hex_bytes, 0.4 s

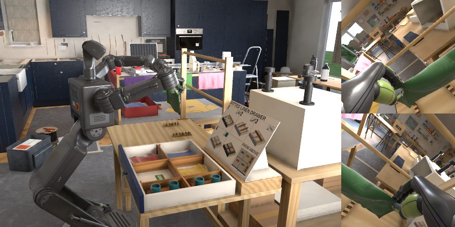R 56 393 1796, 16 99 5, 94 -17 30, 0, tips 16 38 124, 24 50 125, 5 49 124, -10 43 56, -22 42 51. L -8 395 2021, 17 99 3, -96 17 -24, 0, tips 16 -41 123, 23 -53 125, 6 -52 124, -10 -43 56, -22 -42 51. Base. Camera 717, 0 28 96, 100 0 0

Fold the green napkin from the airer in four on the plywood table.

7F17C97D77F7804801FFF8008008008008008007FF7F48038008008008008008008138367D48097FB801FFF8008008008008008008008008008008008008008008004CC904619
